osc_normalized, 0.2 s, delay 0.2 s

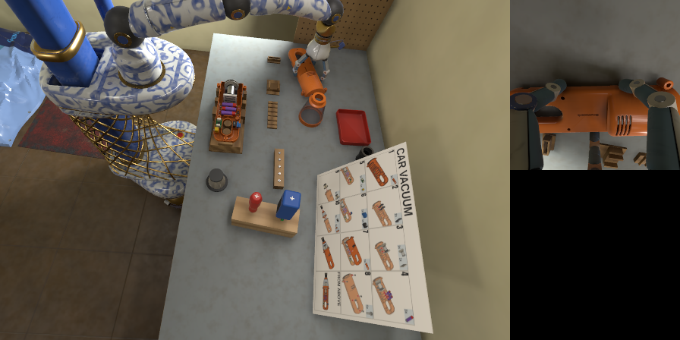R 692 141 808, 1 0 -100, -25 -97 0, 98, tips 0 -56 147, 45 22 147, -57 32 146. Base. Camera 433 -708 1582, 6 44 -90, 100 4 8

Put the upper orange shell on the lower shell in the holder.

[-0.130, -0.078, 0.115, -0.001, 0.010, 0.303, -0.25, 0.000, -0.010, 0.000, 0.031, 0.001, -0.002, -0.019, 0.017, -0.001, 0.000, 0.000, 0.000]
